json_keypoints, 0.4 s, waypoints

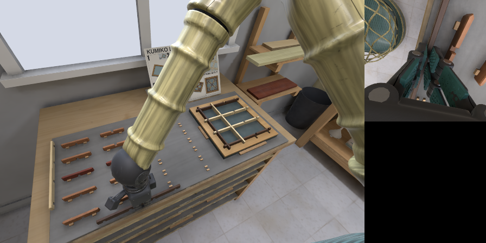R 476 94 39, 0 0 -100, 99 -13 0, 7. Base. Camera 268 131 621, 54 -43 -72, -55 -83 8
{"arm": {"points": [476.1, 94.9, 159.0, 462.8, 96.3, 39.0, 489.9, 92.7, 39.0]}, "base": [0.0, 0.0, 0.000]}

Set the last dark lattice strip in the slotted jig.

{"arm": {"points": [476.2, 92.3, 194.9, 466.4, 93.3, 74.9, 486.7, 90.5, 75.0]}}
